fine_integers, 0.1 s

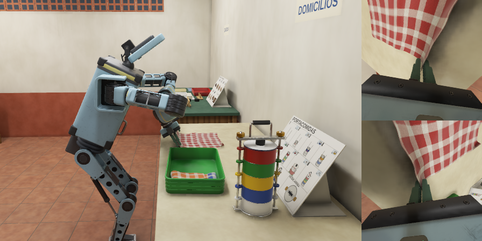R 393 -146 30, 48 -18 -86, 87 -2 49, 5. L 409 126 31, 50 8 -86, -86 2 -50, 8. Base. Camera 269 -1713 580, 8 96 -25, 100 -9 0
39254,-14556,2977,19350,18004,3266,524,40853,12588,3067,-18890,18913,-4266,818,0,0,0

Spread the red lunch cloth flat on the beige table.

39153,-14655,3276,19352,17972,3276,3288,40749,12689,3366,-18873,18892,-4294,3286,1,-13,0
